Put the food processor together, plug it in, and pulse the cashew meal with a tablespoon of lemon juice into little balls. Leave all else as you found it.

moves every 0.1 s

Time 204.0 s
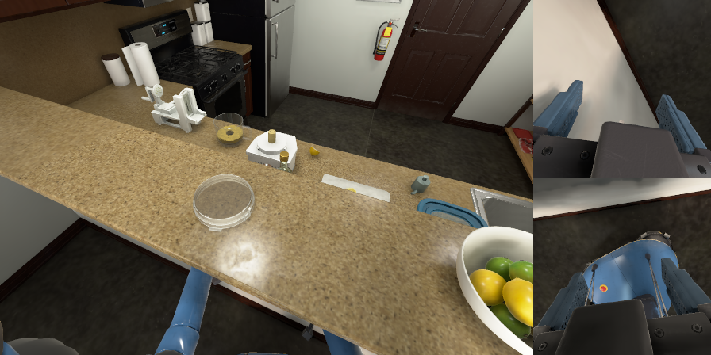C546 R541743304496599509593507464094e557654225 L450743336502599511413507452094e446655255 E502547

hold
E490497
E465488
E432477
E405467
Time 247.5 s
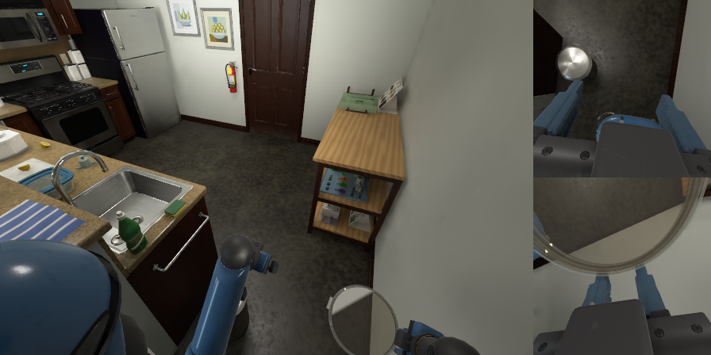C538 R584666297514591538548460578033e551659213 L496660349519588543591500458094e457659267 E525538

B528500503
B529499503
B531499504
B532500504
B533501504
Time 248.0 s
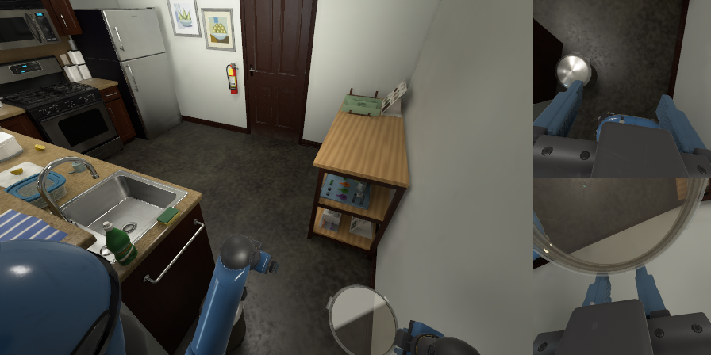C538 R584666297514591538548460578033e551659212 L495660349519588543591500458094e457659267 E525538

B535500504
B536500504
B537500505
B538500505
B539500504
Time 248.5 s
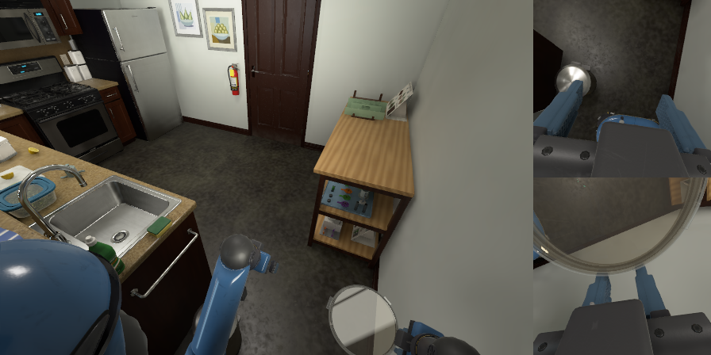C538 R584666297514591538548460578033e551659212 L496660349519588543591500458094e457659266 E525538

B539500504
B539500505
B540500505
B541500505
B542500505
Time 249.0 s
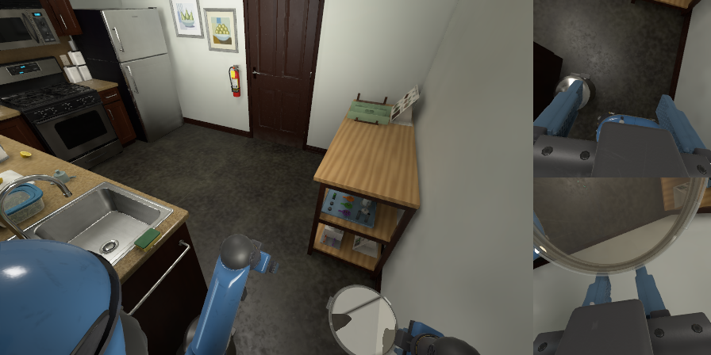C538 R584666297514591538548460578033e551659212 L496660349519588543591500458094e457659266 E525538

B542500505
B542500505
B543500505
B543500505
B542500505
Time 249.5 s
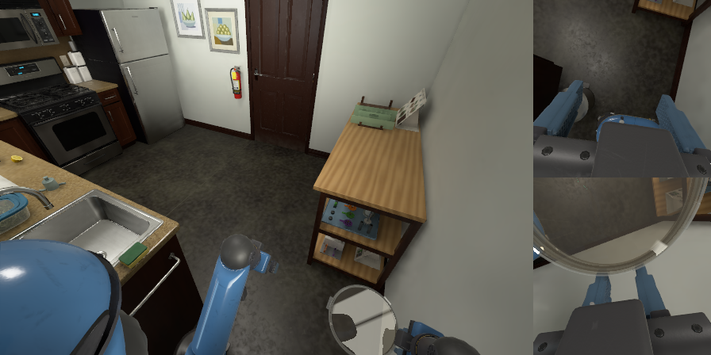C538 R584666297514591538548460578033e551659212 L496660349519588543591500458094e457659266 E525538

B542500505
B542500505
B542500505
B542500505
B541500505
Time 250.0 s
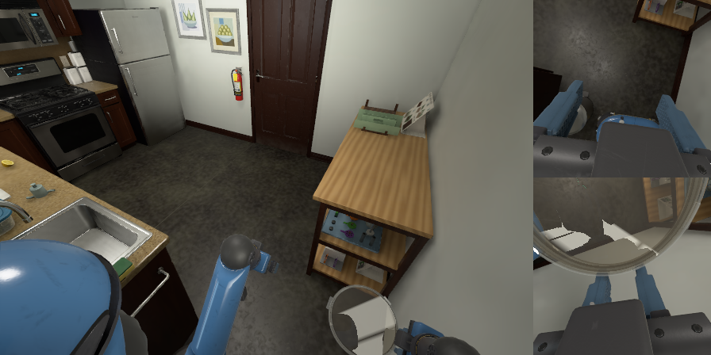C538 R584666297514591538548460578033e551659212 L496660349519588543591500458094e457659266 E525538

B541500505
B540500505
B539500505
B538500505
B538500505
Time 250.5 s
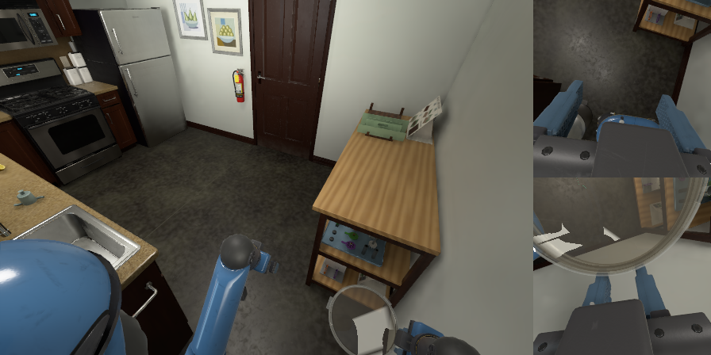C538 R584666297514591538548460578033e552659214 L496660349519588543591500458094e458659268 E525538

B537500504
B536500504
B535500504
B533500504
B532500504
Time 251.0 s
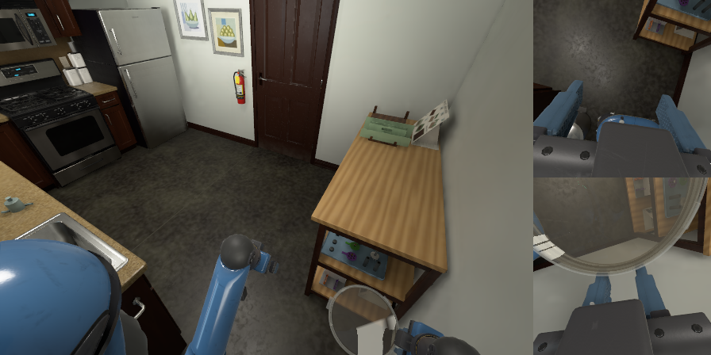C538 R584667297514591538548460578033e551659212 L495660349519588543591500458094e457659266 E525538

B531500504
B530499503
B528499503
B527500503
B525501503
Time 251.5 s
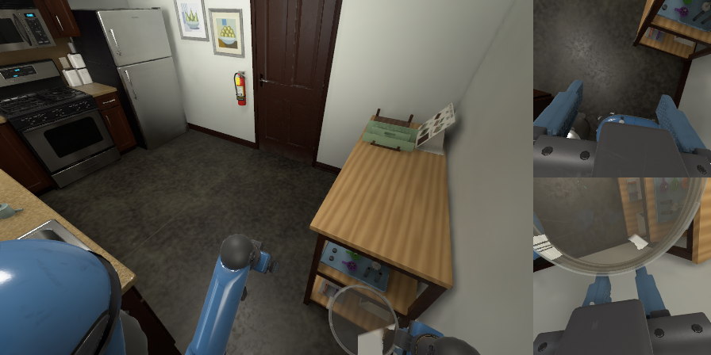C538 R584667297514591538549460578033e551659212 L495660349519588543591500458094e457659267 E525538

B523500503
B522500503
B521500503
B519500502
B516500502
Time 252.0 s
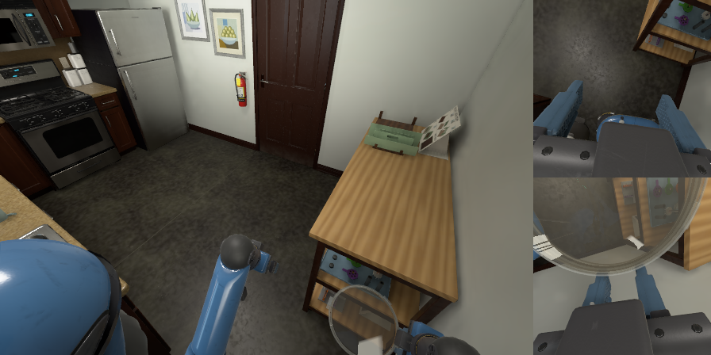C538 R584666297514591538548460578033e552659213 L495660349519588543591500458094e458659267 E525538

B515500502
B513500502
B511500501
B509500501
B508500501
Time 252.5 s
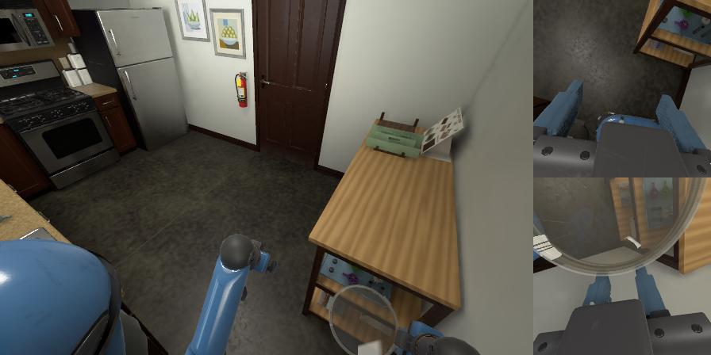C538 R584666297514591538548460578033e552659213 L496660349519588543591500458094e458659267 E525538

B506500501
B504500500
hold
hold
B501500501
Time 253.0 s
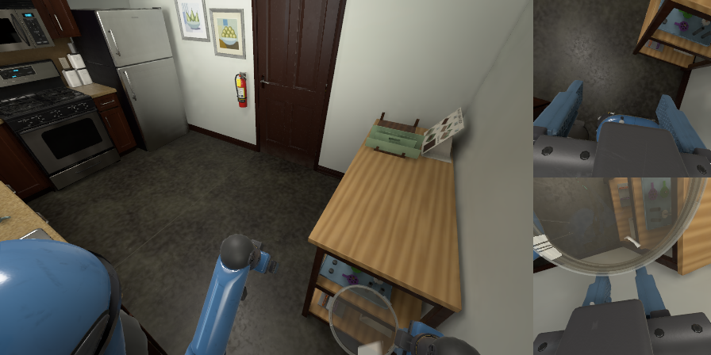C538 R584666297514591538548460578033e552659214 L496660349519588543591500458094e458659268 E525538

B503500502
B505501503
B507501504
B508502505
B509502506
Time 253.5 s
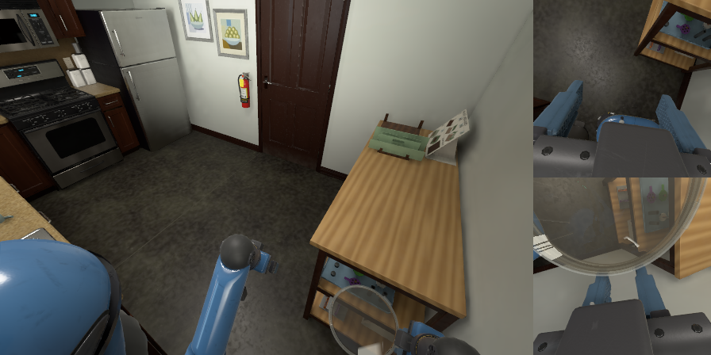C538 R584667297514591538548460578033e552659213 L495660349519588543591500458094e458659267 E525538

B511502507
B512502508
B513503509
B515503510
B517503511
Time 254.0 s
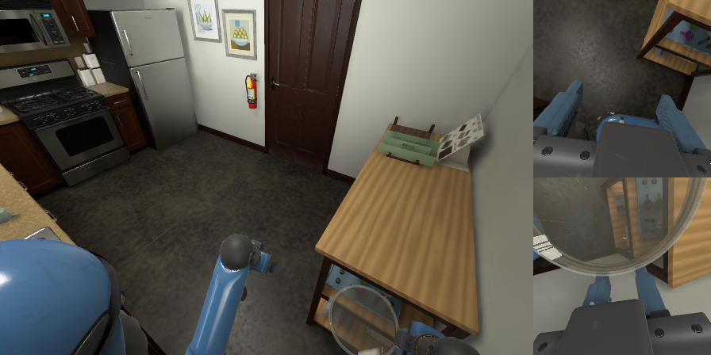C538 R584666298514591538548460578033e552659213 L496660349519588543591500458094e458659268 E525538

B518503512
B519504512
B520504513
B522505514
B523505515
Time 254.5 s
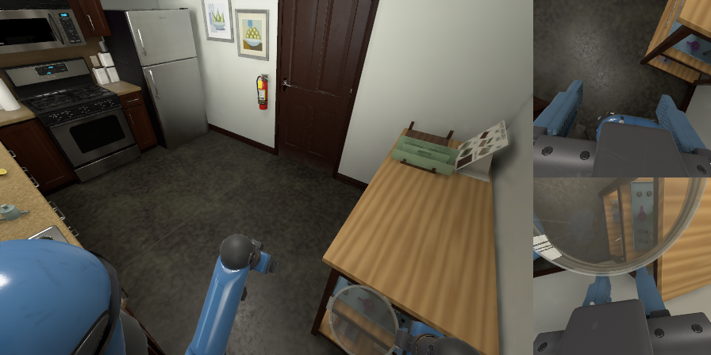C538 R584666298514591538548460578033e552659213 L496660349519588543591500458094e458659267 E525538

B524505516
B526505517
B527505517
B528506518
B529506519
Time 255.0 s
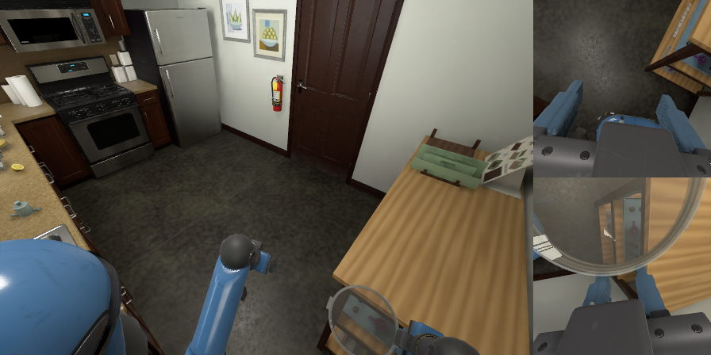C538 R584666297514591538548460578033e551659212 L495660349519588543591500458094e458659267 E525538

B531506520
B531506520
B532507521
B533507521
B534507522
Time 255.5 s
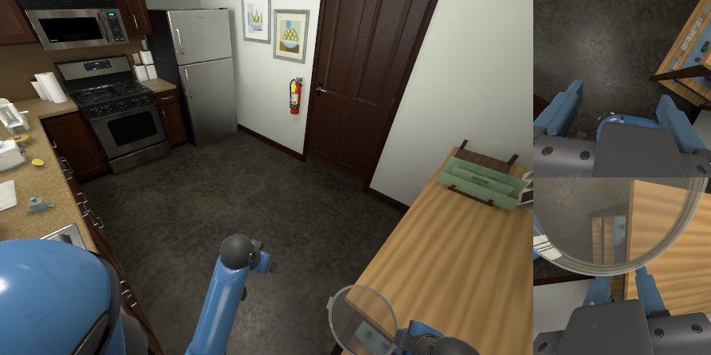C538 R584666297514591538548460578033e551659212 L496660349519588543591500458094e458659267 E525538

B535507523
B536508523
B537508523
B537508524
B538508525
